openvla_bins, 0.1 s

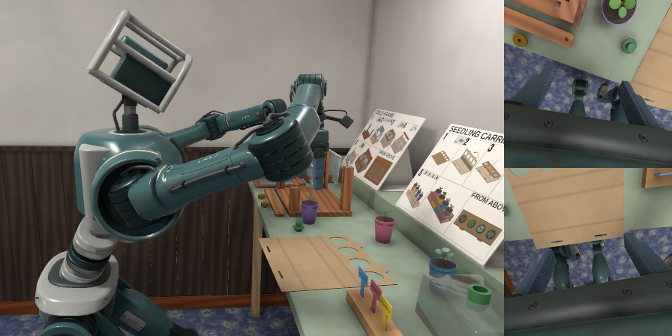R 135 25 929, 2 97 23, 23 22 -95, 91. L 82 23 1261, 7 97 25, 24 22 -95, 86. Base. Camera 459, 2 -97 -22

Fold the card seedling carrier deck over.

142 140 131 128 131 125 140 129 138 113 130 132 122 172 128 128 128
